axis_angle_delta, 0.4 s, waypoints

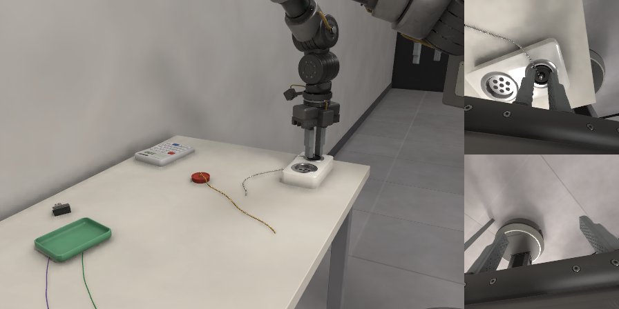R 564 -386 189, 0 0 -100, 0 -100 0, 110. L 342 344 47, 0 0 -100, -5 -100 0, 20. Base. Camera -415 1050 421, 80 -49 -35, -53 -85 -1

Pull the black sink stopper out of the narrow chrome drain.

right position: 0.0 0.0 0.0
left position: 0.0 0.0 0.0; gripper: 0.0
base: 0.0 0.0 0.0
